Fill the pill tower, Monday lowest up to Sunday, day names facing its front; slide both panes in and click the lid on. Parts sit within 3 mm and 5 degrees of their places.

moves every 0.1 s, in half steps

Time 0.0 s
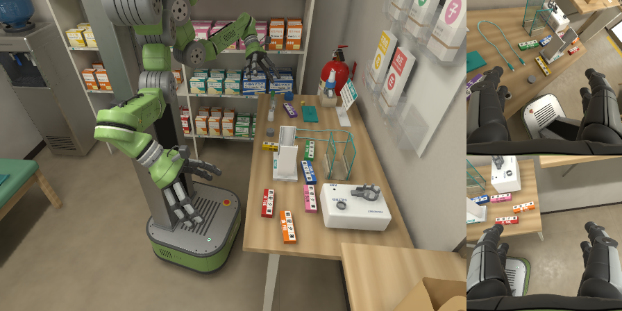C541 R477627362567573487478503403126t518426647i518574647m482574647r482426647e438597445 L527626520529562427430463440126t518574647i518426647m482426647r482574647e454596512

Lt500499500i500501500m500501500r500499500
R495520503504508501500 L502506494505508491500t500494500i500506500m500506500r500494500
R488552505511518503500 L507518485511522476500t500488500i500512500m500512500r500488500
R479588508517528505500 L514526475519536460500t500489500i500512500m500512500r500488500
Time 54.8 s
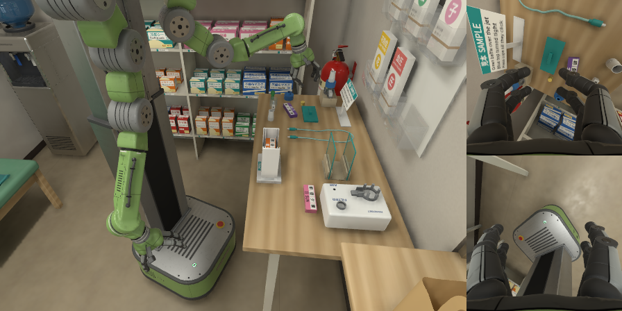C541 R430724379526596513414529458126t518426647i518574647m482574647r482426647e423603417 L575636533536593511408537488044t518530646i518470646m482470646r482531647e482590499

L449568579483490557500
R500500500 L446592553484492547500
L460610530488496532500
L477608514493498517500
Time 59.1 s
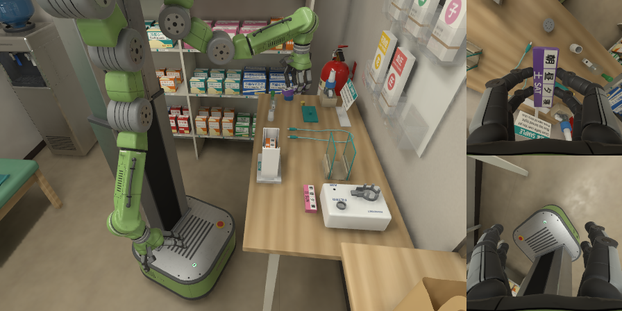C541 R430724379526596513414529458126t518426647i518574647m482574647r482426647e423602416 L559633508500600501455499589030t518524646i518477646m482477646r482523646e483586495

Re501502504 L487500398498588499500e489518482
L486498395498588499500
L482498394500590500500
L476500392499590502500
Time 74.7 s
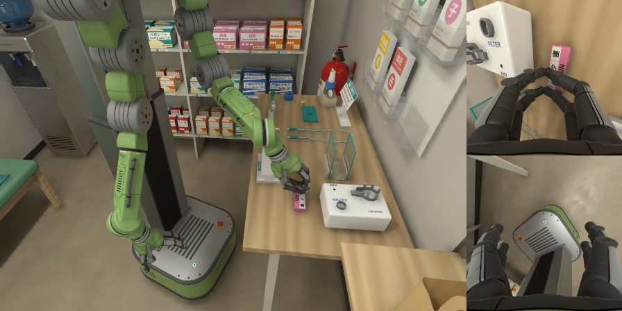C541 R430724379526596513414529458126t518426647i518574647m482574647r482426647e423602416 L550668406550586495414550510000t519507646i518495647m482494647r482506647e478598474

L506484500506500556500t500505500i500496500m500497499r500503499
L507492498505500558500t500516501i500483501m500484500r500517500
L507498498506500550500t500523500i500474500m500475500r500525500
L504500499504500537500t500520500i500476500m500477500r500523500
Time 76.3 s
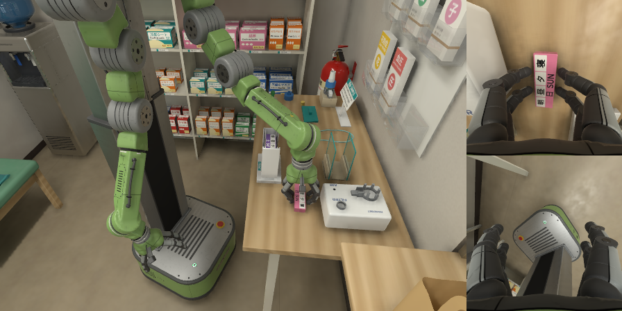C541 R430724379526596513414529458126t518426647i518574647m482574647r482426647e423602417 L550679404510600498402510518039t518527646i518473647m482473647r482528646e496590459

L499510502r500495500
Lt500496500i500505500m500505500r500496500
Lt500499500i500501500m500501500r500500501
L498500501t500494498i500509497m500509497r500491497
Lt500488496i500518494m500518494r500482494
L498494501t500483494i500524491m500524491r500476491
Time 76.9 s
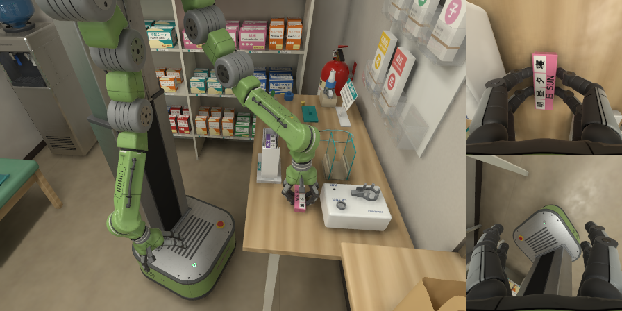C541 R430724379526596513414529458126t518426647i518574647m482574647r482426647e423602417 L550680404510599498402510518032t518524646i518476646m482477646r482524646e496590459

L499466502m500523492r500478492
L499432502m500522492
L499398504r500478492
L496378507
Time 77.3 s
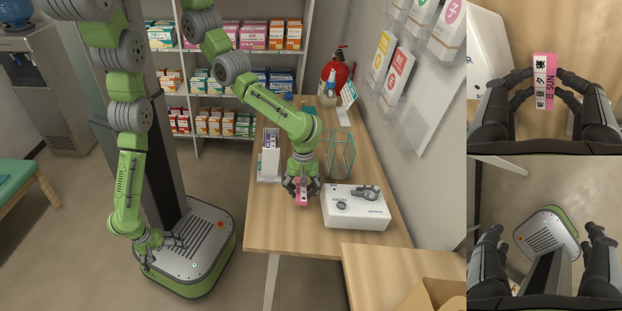C541 R430724379526596513414529458126t518426647i518574647m482574647r482426647e423602417 L550668404510599498402510518030t518524646i518477646m482477646r482524646e494589462

L489368515
L481372530500498500500
L469386553502496501500
L456404576502494501500e456494556
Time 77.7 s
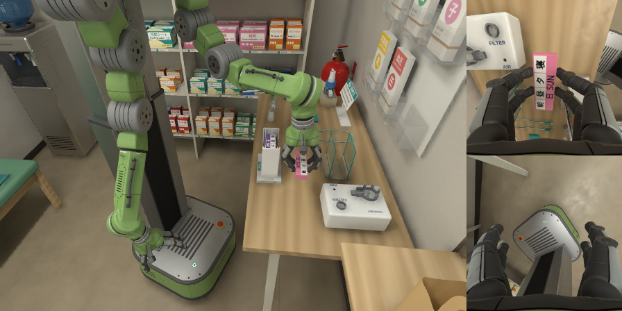C541 R430724379526596513414529458126t518426647i518574647m482574647r482426647e423602417 L546643410511599497402511517030t518524646i518477646m482477646r482524646e488586469

L443434598502494501500e442506572
L435460610501494502500
L434488614501494502500
L437508604501494502500
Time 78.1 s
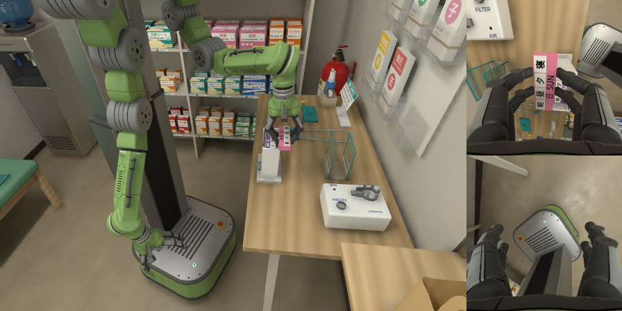C541 R430724379526596513414529458126t518426647i518574647m482574647r482426647e423602416 L534633430511599497402512513030t518524646i518477646m482477646r482524646e474587485

L453528578504494501500
L471536548
L487528521
hold
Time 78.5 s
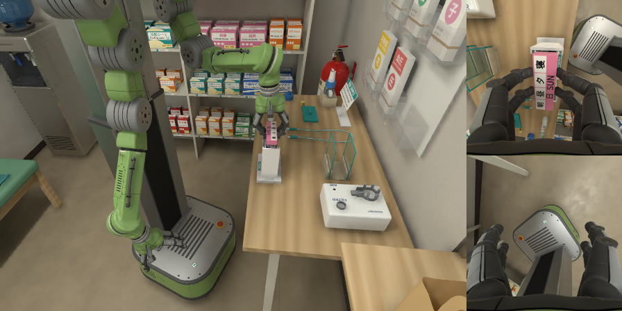C541 R430724380526596513414529458126t518426647i518574647m482574647r482426647e423602416 L527639442511599499401511510030t518524646i518477646m482477646r482524646e465588494

hold
hold
L499506502499500502500
L499514502
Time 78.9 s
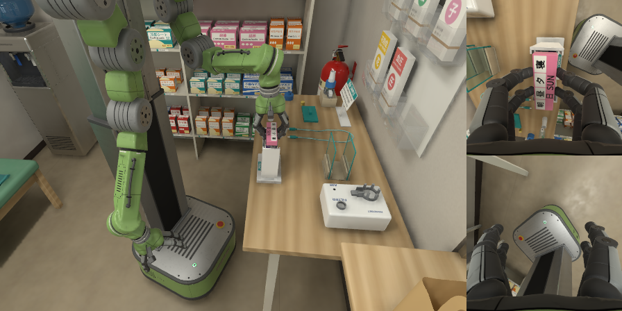C541 R430724379526596513414529458126t518426647i518574647m482574647r482426647e423602416 L528640442510599499401510510030t518524646i518477646m482477646r482524646e465589494

L499522502499500502500
L500526500
L500530500
L499532502t500488496i500517494m500516494r500483494
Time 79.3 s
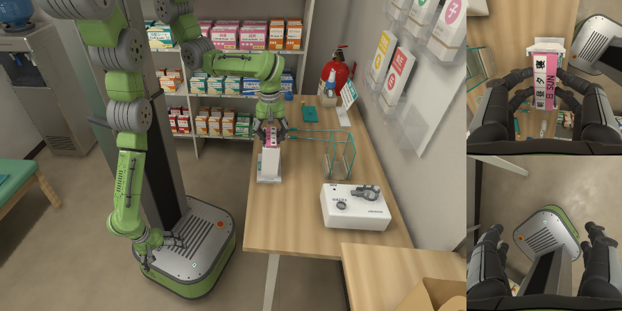C541 R430724379526596513414529458126t518426647i518574647m482574647r482426647e423602416 L528645442509600499401509510030t518524646i518477646m482477646r482524646e465590494

L499522502498500499500t500496499i500506499m500506499r500494499
L499510502t500501500i500499500m500499500r500501500
Lt500501500i500499500m500499500r500501500
Lt500502500i500498500m500498500r500502500
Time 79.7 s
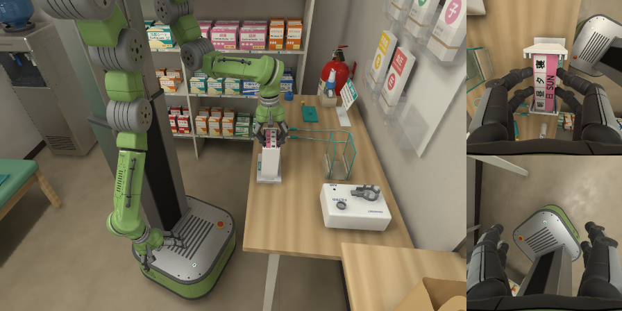C541 R430724379526596513414529458126t518426647i518574647m482574647r482426647e423602416 L528648442510600498401510510034t518525646i518475647m482475646r482526646e465591494

Lt500502500i500498500m500498500r500502500
Lt500503500i500498500m500498500r500503500
L500494500t500502500i500498500m500498500r500502500
L500466500i500498500m500498500
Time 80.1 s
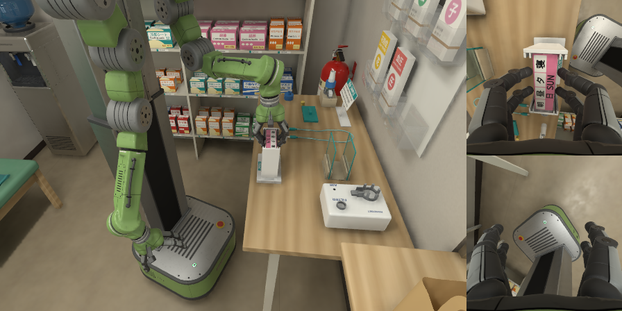C541 R430724379526596513414529458126t518426647i518574647m482574647r482426647e423602416 L528647442510600498401510510039t518528646i518473647m482473646r482528646e465591494

L504438499i500498500m500498500
L532426497
L566436495498502499500t500498500i500503500m500503500r500498500
L600458493491502487500t500495500i500505500m500505500r500496500
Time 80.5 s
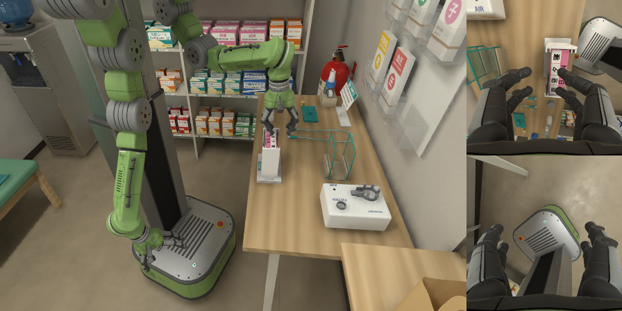C541 R430724379526596513414529458126t518426647i518574647m482574647r482426647e423602416 L537634441510599497401511511039t518527646i518473647m482473646r482528646e469587490

L622480491483502472500
L632494492483500468500t500496500i500505500m500505500r500496500e539528483
Re502504509 L632500492489500474500t500496500i500505500m500504500r500496500e558522474
L630502491501500496500r500496500
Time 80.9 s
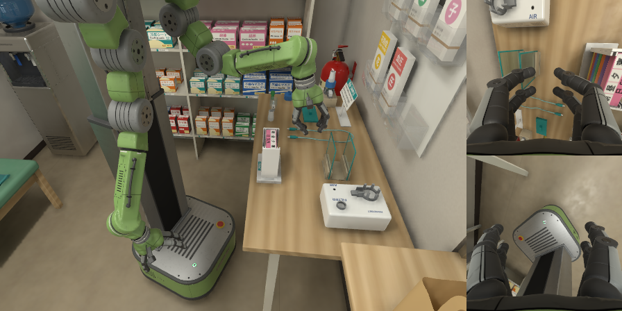C541 R430724379526596513414529458126t518426647i518574647m482574647r482426647e423603417 L564633439527595488405528510027t518522646i518479647m482479646r482523646e479591485

L627500488512502516500i500504499m500504499r500497499
L621500489515502526500t500500501i500501500m500500501r500500501
L612504488513500525500t500498500i500503500m500502500r500498500
L599506490510500522500t500493498i500509497m500509497r500491498
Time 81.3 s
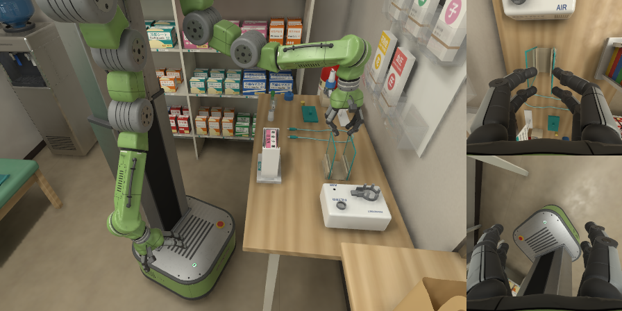C541 R431724379526596513414529458126t518426647i518574647m482574647r482426647e423603417 L587634437509600497401510512022t518520647i518482646m482480647r482521647e508580473

L577510494507500512500t500499500i500499500m500501500r500498500e598430465
L556514496m500498500e565452480
Re499500502 L527512500m500495502e530480490
Lt500502500e509498497
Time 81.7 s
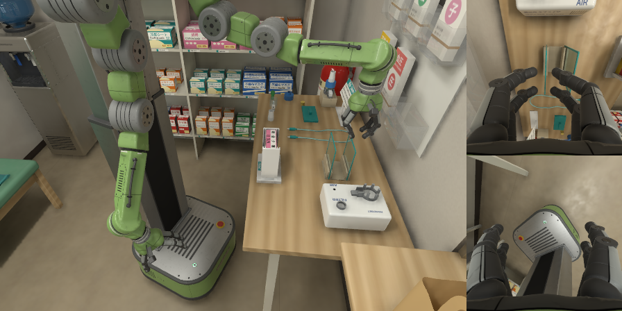C541 R431724379526596513414529458126t518426647i518574647m482574647r482426647e424603417 L598636437505600499401505512023t518519647i518481646m482481646r482519646e523569468

Lr500501500
hold
L499500498500500500500
Re498488487 Lm500501500e502486499
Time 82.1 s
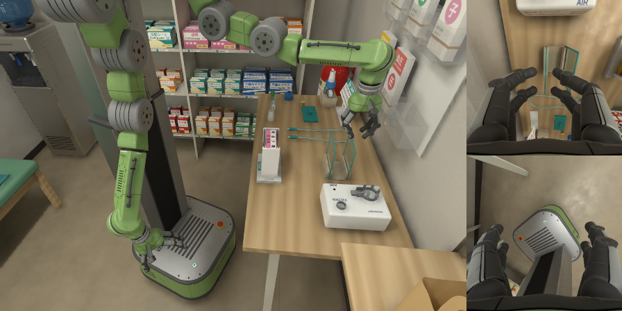C541 R430724379526596513414529458126t518426647i518574647m482574647r482426647e423603417 L598636436506600499401506512024t518520646i518480646m482480647r482520646e523569468

L498514499t500495500i500504500m500505500r500495500
L498540501499500498500
L495560503499500496500i500504500r500496500
L497556503t500496499i500507498m500508497r500493498
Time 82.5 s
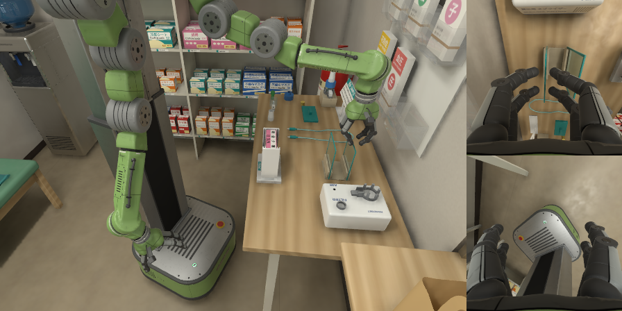C541 R430724379526596513414529458126t518426647i518574647m482574647r482426647e423601415 L597645436507600499401507512015t518515646i518484646m482485647r482515646e523570468

L498540501499502496500t500498500i500502500m500503500r500498500
L499520502t500496500i500504500m500505500r500496500
L498506499t500497501i500502501r500497501
L498500501t500496500i500503500m500504500
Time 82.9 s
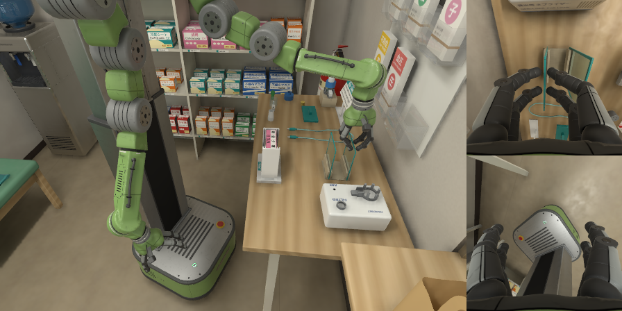C541 R430724379526596513414529458126t518426647i518574647m482574647r482426647e423601415 L598649436508600499401508513007t519511647i518488646m482490647r482511646e523572468

Lt500495500i500504500m500505500r500496500
Lt500495500i500504500m500505500r500495500
Lt500495500i500504500m500505500r500495500
Lt500501500i500504501m500500499r500499500
Lt500495497i500506497m500508496r500493496
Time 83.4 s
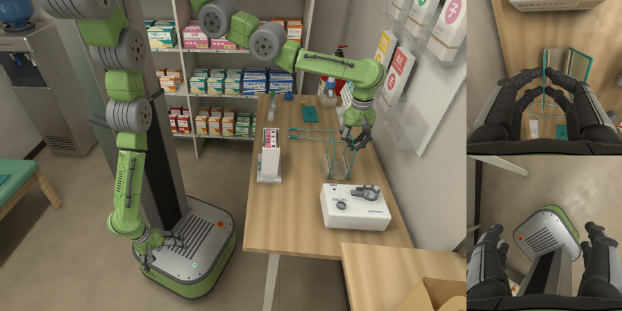C541 R430724379526596513414529458126t518426647i518574647m482574647r482426647e423601415 L598649436509600499401509513000t519508647i518491647m482492648r482508647e523572468

L498478501t500488494i500516492m500518491r500483491
L498446499t500481490i500523486m500526485r500475485
L498408499500498500500i500523486m500526485r500475485
L492382498r500475486
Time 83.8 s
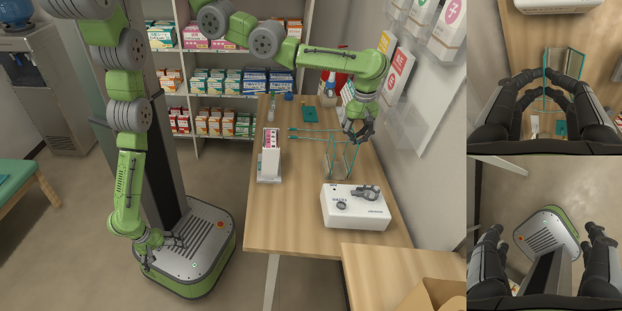C541 R431724379526596513414529458126t518426647i518574647m482574647r482426647e423601415 L598640436509600499401509512000t519506646i518493646m482494646r482507646e521570468

L481368494500496500500
L466368488501492502500i500523487
L442384476501488504500e473466492
Re499500498 L419404463501482504500e457472489
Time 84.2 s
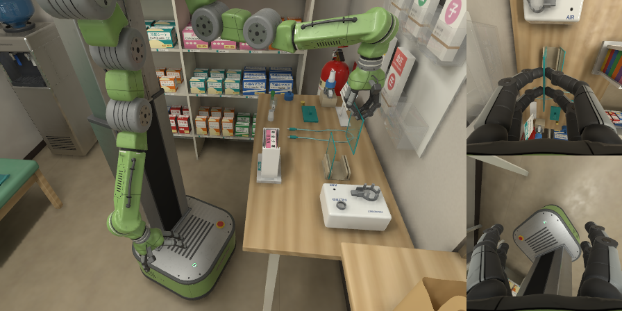C541 R430724379526596513414529458126t518426647i518574647m482574647r482426647e423601415 L591614434509600499401509507000t519506646i518493646m482494646r482507646e517563468

L397434454501476504500
L382460449500474506500
L376482448500472506500
L376494448500472506500
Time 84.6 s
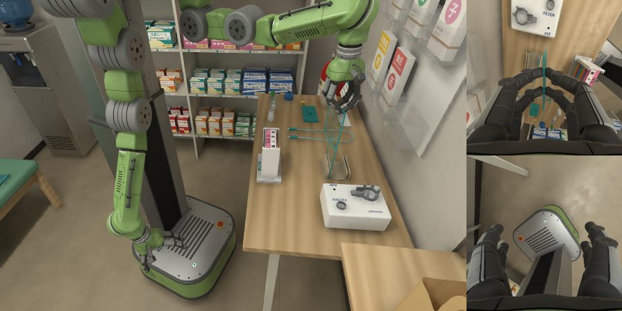C541 R430724379526596513414529458126t518426647i518574647m482574647r482426647e423601415 L569605424507600500401507490000t519506646i518493646m482494646r482507646e503560467

L394500455500476506500e447500496
L421502465500482506500e466506496
L452500479501488504500e483506495
L478500491
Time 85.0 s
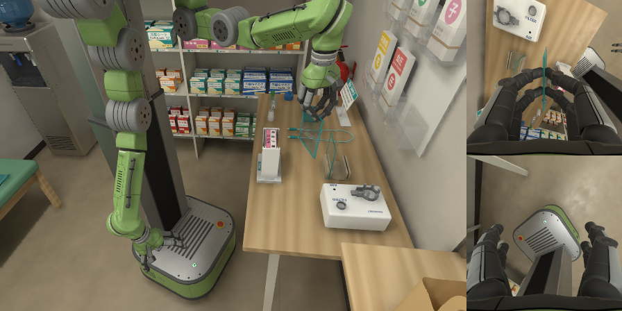C541 R430724379526596513414529458126t518426647i518574647m482574647r482426647e423601415 L553604416505600501403505477000t519506646i518493646m482494646r482507646e495561466

hold
hold
hold
B498503497
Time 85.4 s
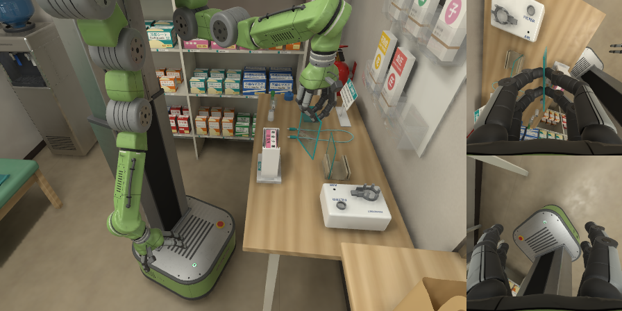C541 R430724379526596513414529458126t518426647i518574647m482574647r482426647e423601415 L552605416504600501403504476000t519506646i518493646m482494646r482507646e495561466

B493511490
B486522481
B479533471
B473543463
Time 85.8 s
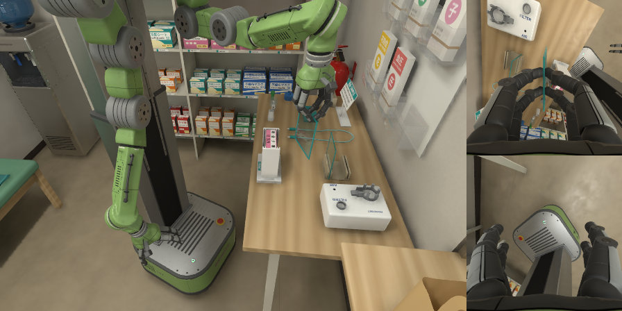C541 R426725387526596512412529463126t518426647i518574647m482574647r482426647e420601425 L549605417504600501402504481000t519506646i518493646m482494646r482507646e494561472

B469551457
B466555453
B465557450
B465557450
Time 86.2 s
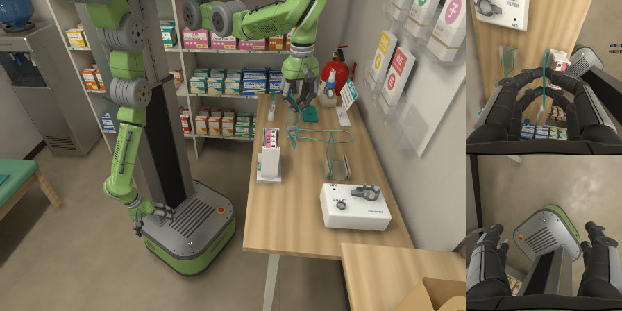C541 R415724415528596508408529474126t518426647i518574647m482574647r482426647e415601452 L541605430504600500400504494000t519506646i518493646m482494646r482507646e494561489

B467554453
B470549457
B475542463
B480533471
